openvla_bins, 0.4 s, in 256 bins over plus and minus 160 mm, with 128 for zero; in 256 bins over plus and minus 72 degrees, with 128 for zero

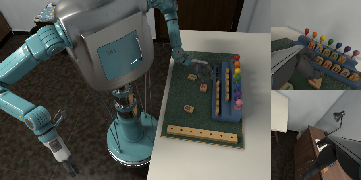R -258 280 914, 12 62 77, 52 62 -58, 96, tips 15 -12 123, 21 106 124, 4 106 125. L 405 -63 1293, 32 93 -18, -94 29 -17, 24, tips 15 -19 125, 15 -74 125, 6 -43 74. Camera 1086, -12 -62 -77

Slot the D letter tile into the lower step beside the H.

128 128 128 128 128 128 255 128 128 128 128 128 128 128 128 128 122 137 143 134 154 152 65 128 128 128 128 128 128 128 128 128
